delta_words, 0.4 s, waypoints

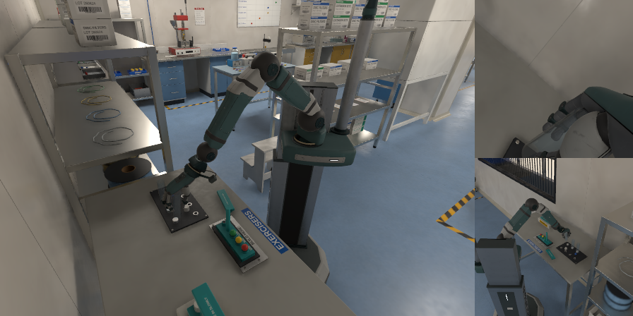R -219 633 697, -11 99 -6, -88 -12 -46, 25, tips 15 26 125, 24 65 126, 7 66 125. Base. Camera 1587, 1 52 86, 100 -1 0

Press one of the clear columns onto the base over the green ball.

R right 129 up 46 near 96 tipnear 4 ccw 15 tipleft 6 close 15t501512497i499495499m499495498 B500500500
